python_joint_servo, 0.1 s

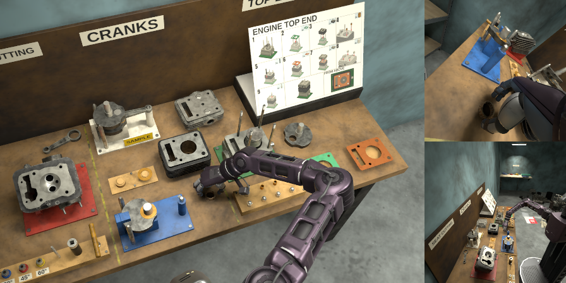R joints 96 78 -119 102 116 -38 -49, 437 -300 26, 0 0 -100, 57 82 0, 44, tips 13 11 104, 20 67 105, 5 68 105, -8 34 55, -18 33 50. Torso joints 583. Base. Camera -31 86 1210, 43 -35 -83, -58 -81 4
arm.servo_j([1.667, 1.356, -2.071, 1.775, 2.025, -0.661, -0.862])
arm.gripper.move(0.044)
arm.move_thumb(0.013, 0.011, 0.104)
arm.move_index(0.020, 0.067, 0.105)
arm.move_middle(0.005, 0.068, 0.105)
arm.move_ring(-0.008, 0.034, 0.055)
arm.move_little(-0.018, 0.033, 0.050)
torso.move(0.583)
base.move(0.000, 0.000, 0.000)

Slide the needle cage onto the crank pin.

arm.servo_j([1.642, 1.347, -2.073, 1.765, 2.034, -0.638, -0.881])
arm.move_index(0.019, 0.067, 0.105)
arm.move_ring(-0.009, 0.034, 0.056)
